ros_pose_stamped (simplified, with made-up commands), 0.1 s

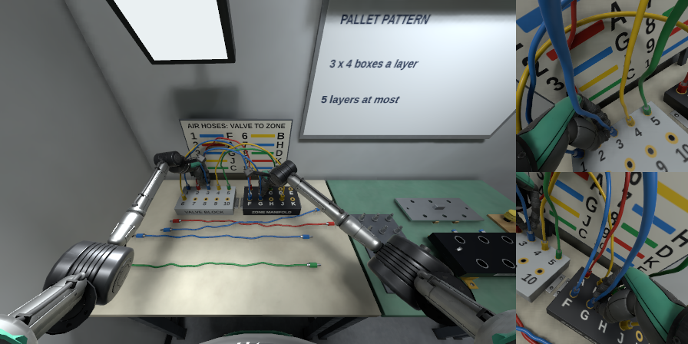R 576 -18 90, -2 18 -98, 100 8 -1, 4, tips 15 36 124, 25 55 126, 6 56 125, -10 41 63, -21 40 57. L 638 232 92, -3 -20 -98, -100 7 2, 3, tips 14 -36 124, 24 -54 126, 7 -54 125, -10 -41 63, -21 -39 57. Base. Head 0 40. Camera 91 0 616, 76 0 -65, 0 -100 0
right_pose: {position: {x: 0.5762, y: -0.0178, z: 0.0905}, orientation: {x: -0.676, y: -0.731, z: -0.059, w: 0.071}}
right_gripper: {position: 0.0042}
right_thumb: {thumb_x: 0.0146, thumb_y: 0.0360, thumb_z: 0.1244}
right_index: {index_x: 0.0247, index_y: 0.0547, index_z: 0.1262}
right_middle: {middle_x: 0.0060, middle_y: 0.0558, middle_z: 0.1252}
right_ring: {ring_x: -0.0096, ring_y: 0.0407, ring_z: 0.0626}
right_little: {little_x: -0.0213, little_y: 0.0396, little_z: 0.0568}
left_pose: {position: {x: 0.6380, y: 0.2323, z: 0.0925}, orientation: {x: 0.677, y: -0.729, z: 0.063, w: 0.078}}
left_gripper: {position: 0.0030}
left_thumb: {thumb_x: 0.0143, thumb_y: -0.0360, thumb_z: 0.1244}
left_index: {index_x: 0.0244, index_y: -0.0541, index_z: 0.1260}
left_middle: {middle_x: 0.0065, middle_y: -0.0538, middle_z: 0.1251}
left_ring: {ring_x: -0.0101, ring_y: -0.0410, ring_z: 0.0627}
left_little: {little_x: -0.0215, little_y: -0.0394, little_z: 0.0570}
base: {forward: 0.0000, left: 0.0000, turn_left: 0.000}
head: {pan: 0.001, tilt: 0.699}

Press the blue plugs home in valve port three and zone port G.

right_pose: {position: {x: 0.5724, y: -0.0309, z: 0.1021}, orientation: {x: -0.676, y: -0.732, z: -0.056, w: 0.068}}
right_gripper: {position: 0.0188}
right_thumb: {thumb_x: 0.0152, thumb_y: 0.0308, thumb_z: 0.1243}
right_index: {index_x: 0.0237, index_y: 0.0657, index_z: 0.1252}
right_middle: {middle_x: 0.0059, middle_y: 0.0635, middle_z: 0.1257}
right_ring: {ring_x: -0.0096, ring_y: 0.0407, ring_z: 0.0646}
right_little: {little_x: -0.0211, little_y: 0.0397, little_z: 0.0582}
left_pose: {position: {x: 0.6323, y: 0.2435, z: 0.1041}, orientation: {x: 0.678, y: -0.729, z: 0.059, w: 0.076}}
left_gripper: {position: 0.0186}
left_thumb: {thumb_x: 0.0150, thumb_y: -0.0305, thumb_z: 0.1248}
left_index: {index_x: 0.0234, index_y: -0.0651, index_z: 0.1250}
left_middle: {middle_x: 0.0060, middle_y: -0.0628, middle_z: 0.1256}
left_ring: {ring_x: -0.0102, ring_y: -0.0394, ring_z: 0.0656}
left_little: {little_x: -0.0215, little_y: -0.0394, little_z: 0.0590}
